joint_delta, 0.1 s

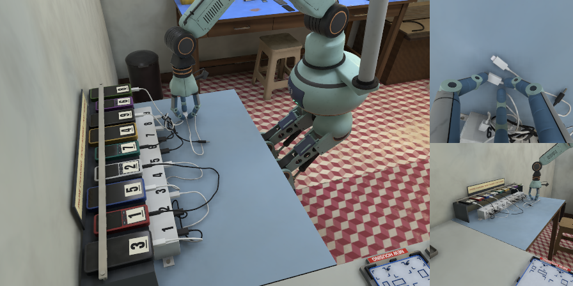R joints -17 37 81 -1 51 -71, 533 179 23, 0 4 -100, 3 100 4, 26, tips 0 -35 147, 12 7 147, -12 7 147. Torso joints 203. Base. Camera 655 1061 672, -18 -73 -66, -97 25 0

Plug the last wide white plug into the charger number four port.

R501505502500493499499i500500500m500500500 B500500500
